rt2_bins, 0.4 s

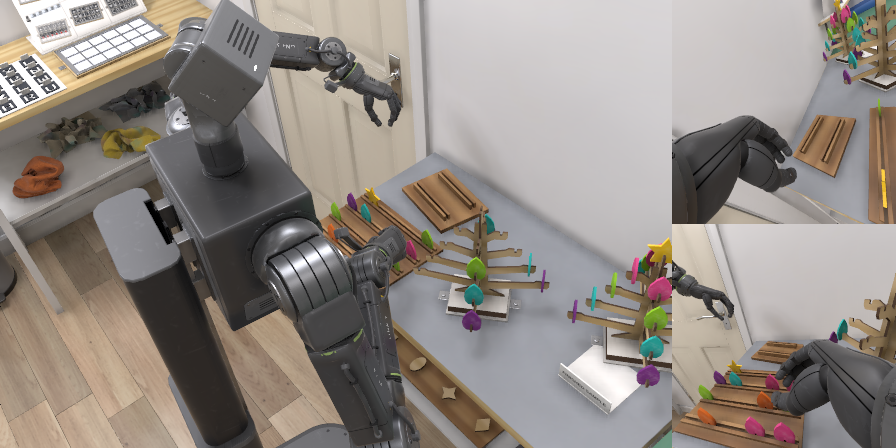R 321 77 137, 4 77 -64, 100 1 8, 14, tips 10 28 104, 18 55 105, 4 54 105, -10 61 102, -23 63 92. L 516 358 182, -2 -21 -98, -82 57 -11, 14, tips 10 -28 104, 18 -55 105, 3 -54 105, -10 -61 102, -23 -63 92. Base. Camera -123 -820 1139, 27 68 -69, 87 -48 -13

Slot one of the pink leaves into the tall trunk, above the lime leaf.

0 121 130 109 127 127 127 209 128 128 128 128 128 128 128 128 128 128 128 128 128 128 128 128 128 128 128 128 128 211 128 128 128 128 128 128 128 128 128 128 128 128 128 128 128 128 128 128
